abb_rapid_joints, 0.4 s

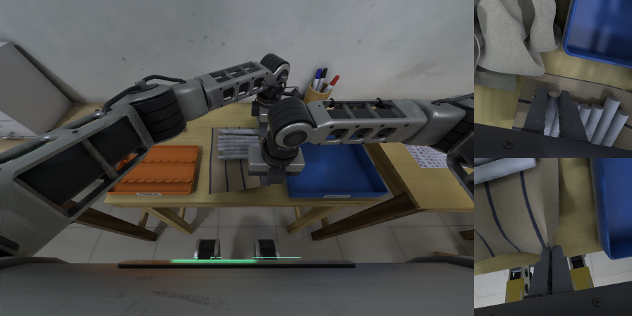R joints 73 34 -88 129 74 -91 94, 295 -79 55, 0 2 -100, 0 -100 -2, 2. L joints 74 -12 -80 45 -110 87 -35, 502 -90 30, 0 0 -100, -100 2 0, 16. Torso joints 330. Base. Head 0 56. Camera 111 0 440, 56 0 -83, 0 -100 0
T_ROB_R: MoveAbsJ [72.7,33.9,-88.5,128.5,73.6,-91.3,94.3], vmax, fine, tool0;
T_ROB_R: g_MoveTo 2.1;
T_ROB_L: MoveAbsJ [73.9,-12.3,-80.5,45.0,-110.3,87.4,-34.8], vmax, fine, tool0;
T_ROB_L: g_MoveTo 15.6;
Set_torso [329.7];
Set_base [0.0,0.0,0.0];
Set_head [-0.1,56.1];

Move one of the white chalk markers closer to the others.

T_ROB_R: MoveAbsJ [72.7,33.9,-88.5,128.6,73.6,-91.3,94.3], vmax, fine, tool0;
T_ROB_R: g_MoveTo 3.3;
T_ROB_L: MoveAbsJ [74.0,-8.5,-80.3,54.1,-109.9,89.9,-29.9], vmax, fine, tool0;
T_ROB_L: g_MoveTo 9.7;
Set_head [-0.2,56.0];
